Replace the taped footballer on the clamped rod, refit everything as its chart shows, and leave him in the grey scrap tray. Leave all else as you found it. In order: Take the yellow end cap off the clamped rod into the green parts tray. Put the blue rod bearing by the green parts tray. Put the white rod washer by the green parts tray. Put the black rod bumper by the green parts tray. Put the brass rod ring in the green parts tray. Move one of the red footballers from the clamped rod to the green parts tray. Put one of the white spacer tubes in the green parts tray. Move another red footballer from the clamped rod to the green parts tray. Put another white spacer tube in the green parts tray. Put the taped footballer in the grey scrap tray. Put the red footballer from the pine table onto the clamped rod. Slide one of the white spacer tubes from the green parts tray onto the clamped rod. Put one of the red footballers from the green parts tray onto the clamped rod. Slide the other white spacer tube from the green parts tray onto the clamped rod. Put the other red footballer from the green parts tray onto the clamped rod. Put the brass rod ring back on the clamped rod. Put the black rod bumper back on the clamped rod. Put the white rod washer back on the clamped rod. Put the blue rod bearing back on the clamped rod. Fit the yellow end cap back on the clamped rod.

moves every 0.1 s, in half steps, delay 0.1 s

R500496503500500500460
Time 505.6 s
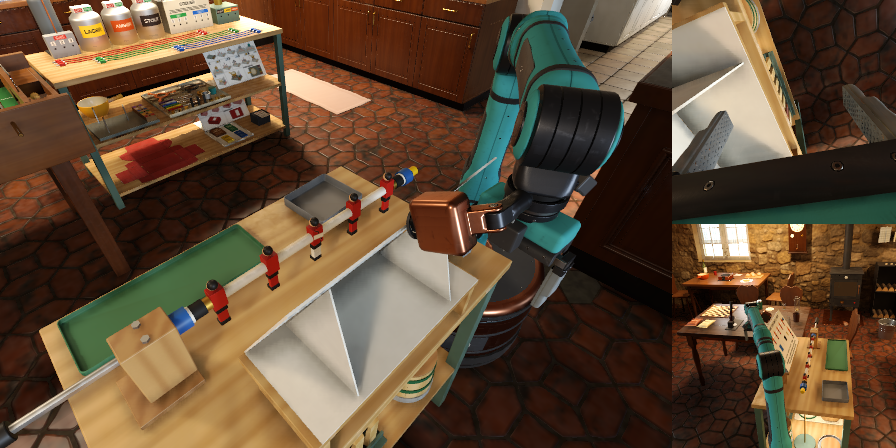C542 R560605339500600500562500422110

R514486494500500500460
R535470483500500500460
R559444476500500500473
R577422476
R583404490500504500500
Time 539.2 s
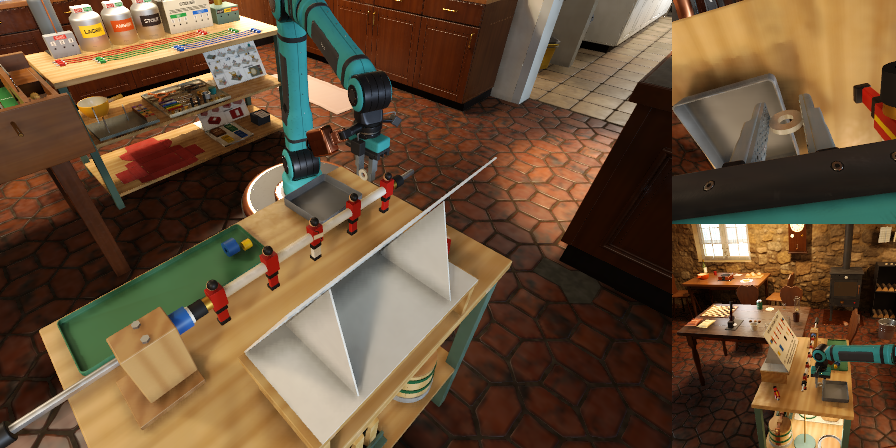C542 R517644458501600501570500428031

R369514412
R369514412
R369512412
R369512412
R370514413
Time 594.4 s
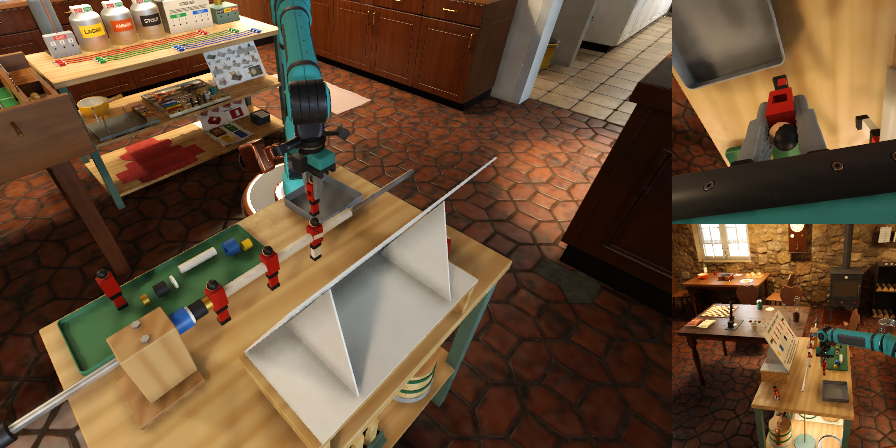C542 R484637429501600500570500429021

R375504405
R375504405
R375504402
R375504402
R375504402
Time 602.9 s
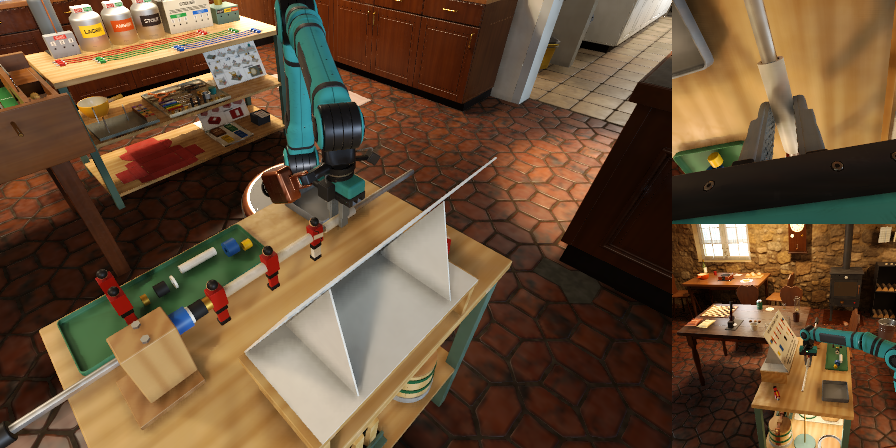C542 R502639410500600500570500429020

R604498606
R608498610
R610498611
R610496611
R610496611
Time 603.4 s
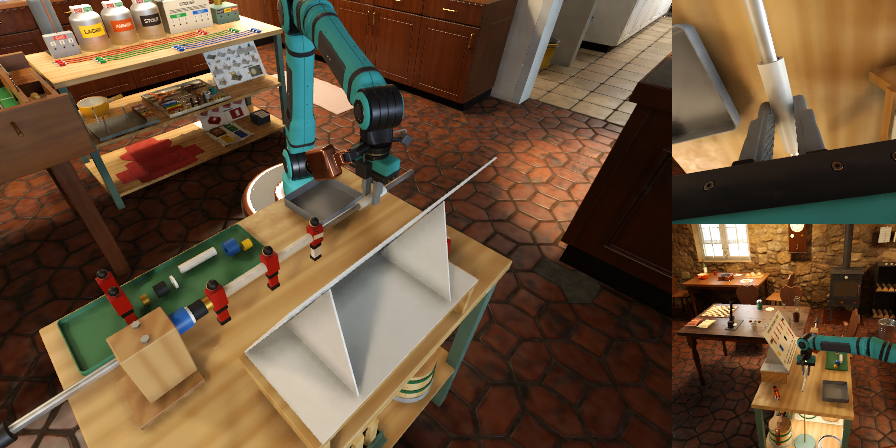C542 R523639430499600500570500429020

R608498613
R608498613
R608498613
R610496611
R610496611
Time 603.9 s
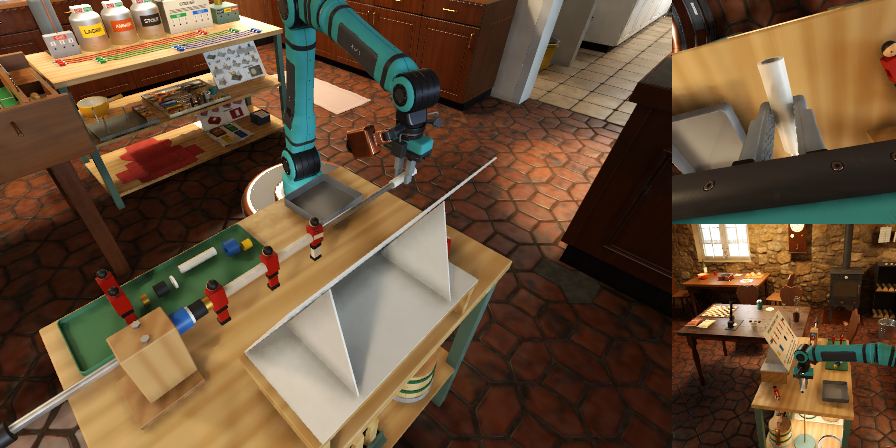C542 R545639452499600500570500429020

R605496613
R600498613
R567498613
R522498611
R462496599
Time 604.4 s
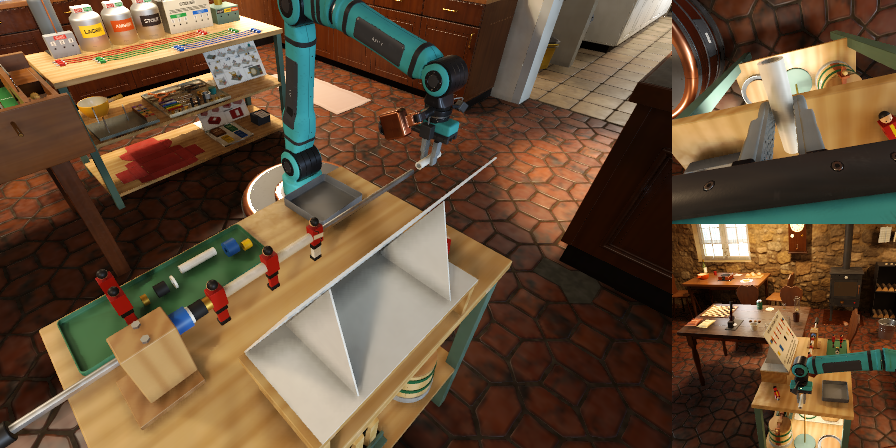C542 R564639474499600500570500429020

R413498580
R382500540
R370506495
R368508453
R372510426
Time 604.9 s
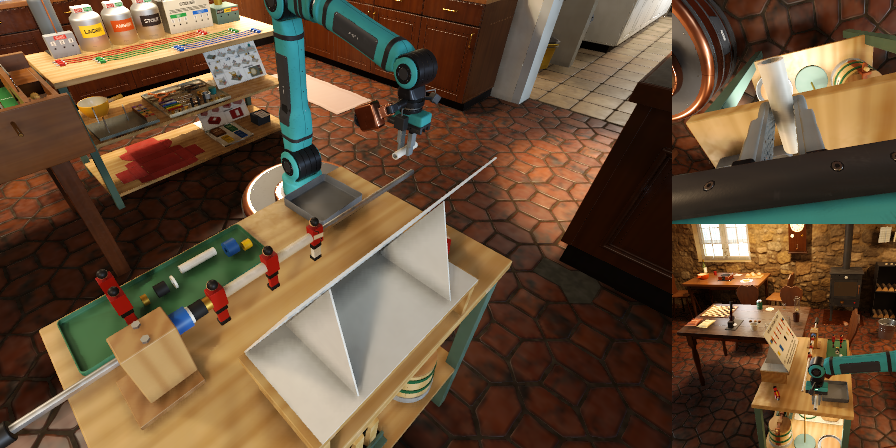C542 R547640484501600500570500429020

R373510411
R375510405
R375508402
R375510402
R375510402
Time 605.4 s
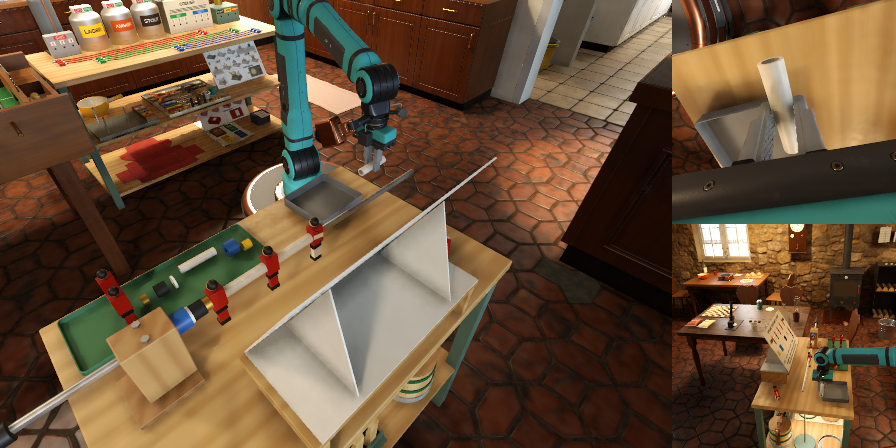C542 R522642466501600501570500429020

R375510402
R375510402
R377510400
R377510400
R377510400
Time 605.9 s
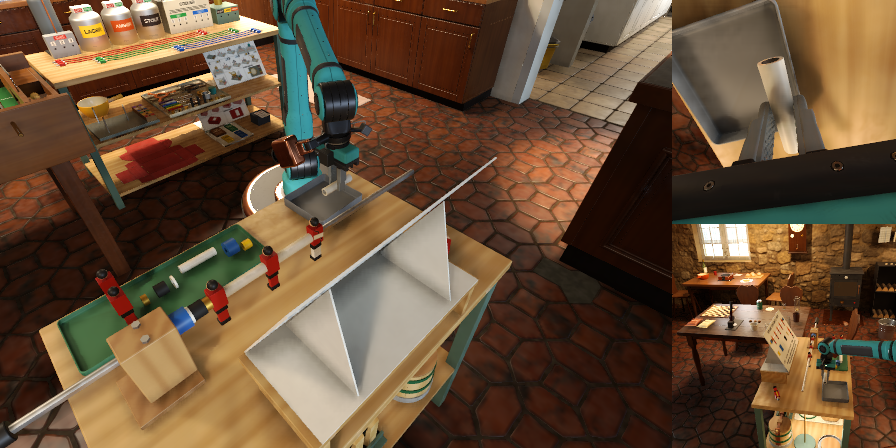C542 R498645447501600501570500429020

R377508400
R375510402
R375510402
R375510402
R377512400
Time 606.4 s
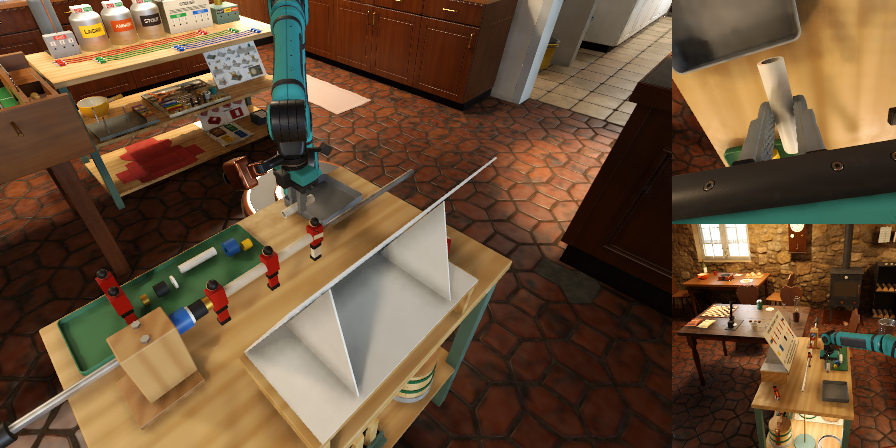C542 R474647428501600501570500429020

R377510400
R377510400
R377510400
R377512400
R378512402
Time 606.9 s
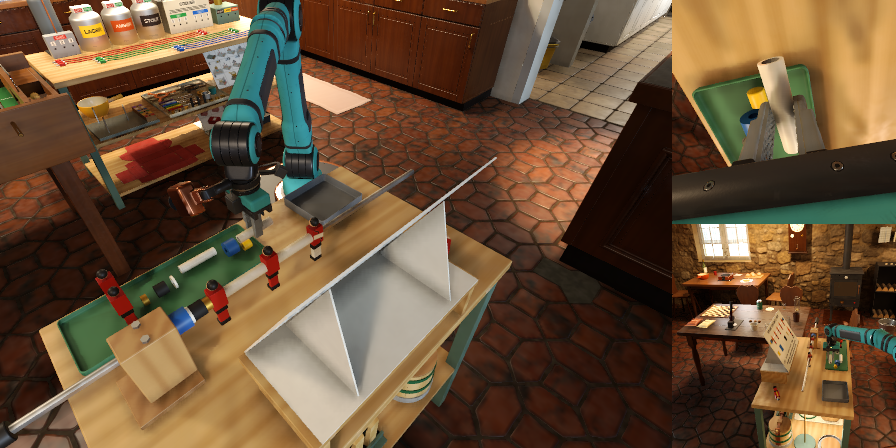C542 R449649408501600501570500429020

R387524410
R400540420
R426560441
R455572463
R480570484
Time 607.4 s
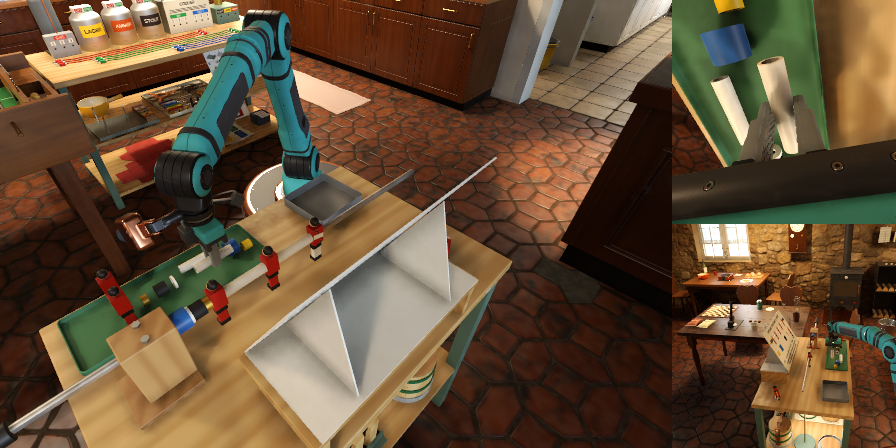C542 R429657392501600501570500429020

R494558495
R500538500
hold
hold
hold
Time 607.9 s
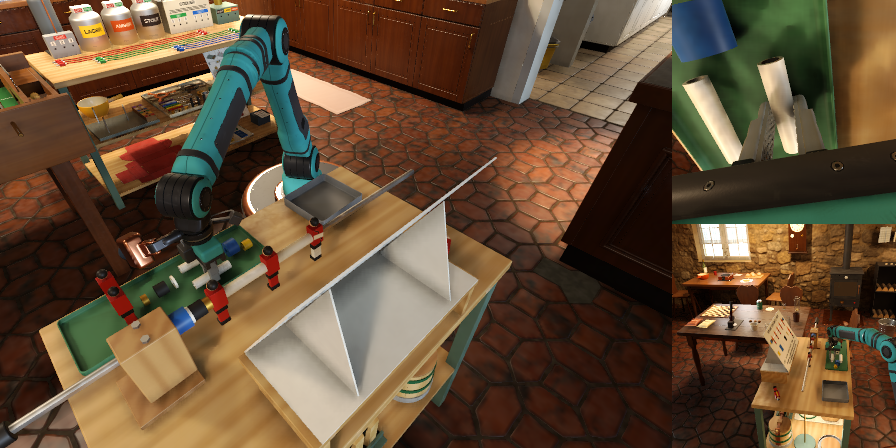C542 R428667391500600500570500429020

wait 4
R504498501
hold
hold
R501498501
hold
hold
R501498501500500500524
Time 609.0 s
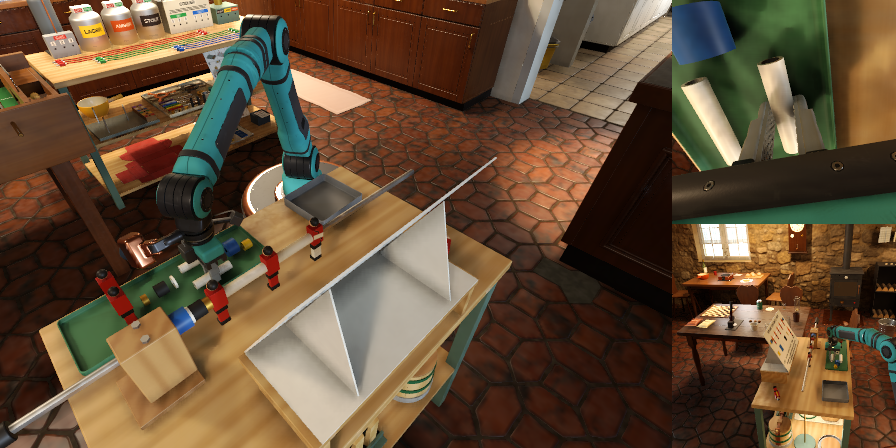C542 R428667391500600500570500429020

hold
hold
hold
R500486503
R500456503
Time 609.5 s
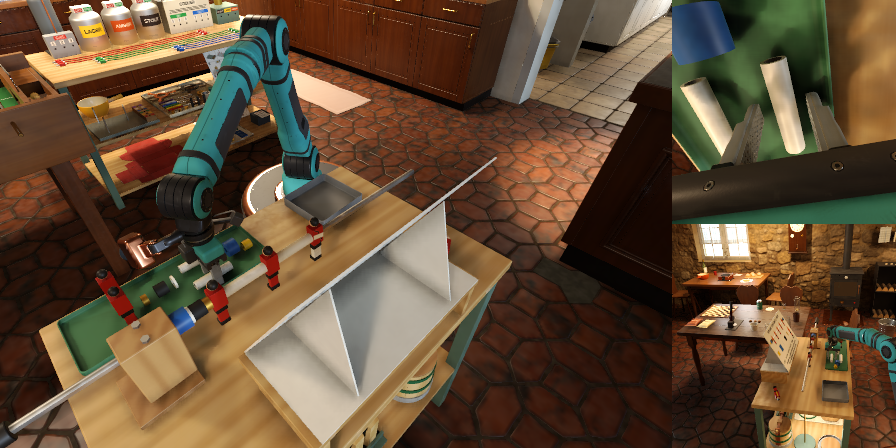C542 R428667391500600500570500429044

R506420503
R524386504
R548372504
R580378509
R605394511
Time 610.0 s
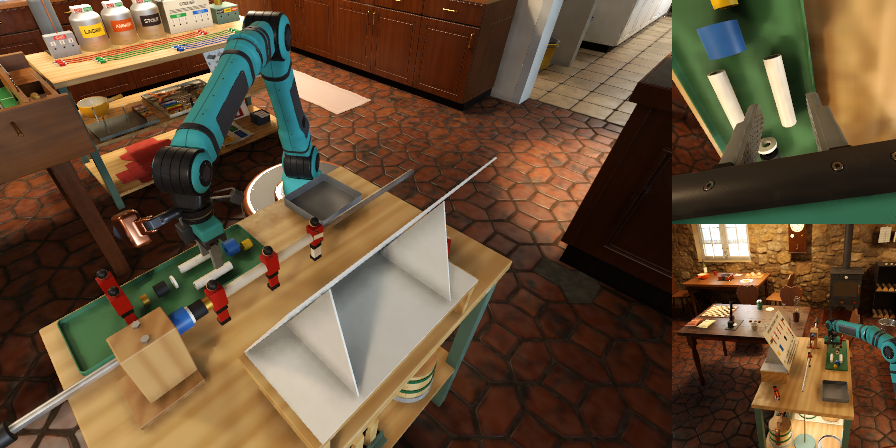C542 R432650391500600500570500429044

R625410513
R632416514
R635420514
R635422514
R635422514
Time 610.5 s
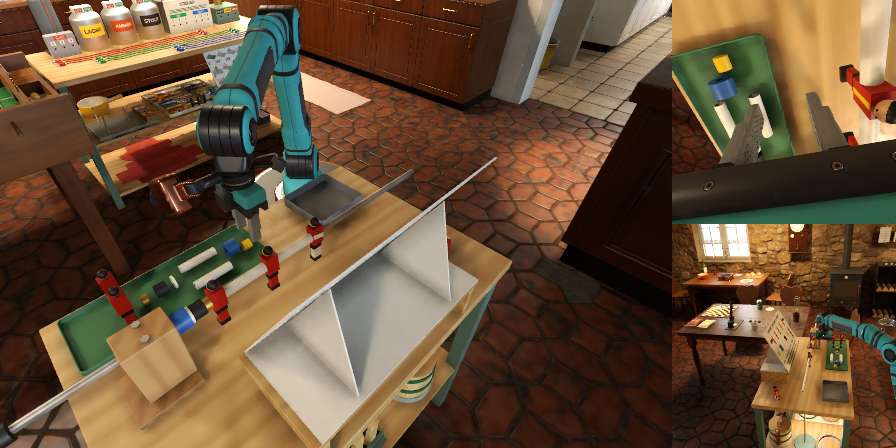C542 R456632393499600500570500429044

R635424514
R631428513
R619446513
R594486511
R564528508
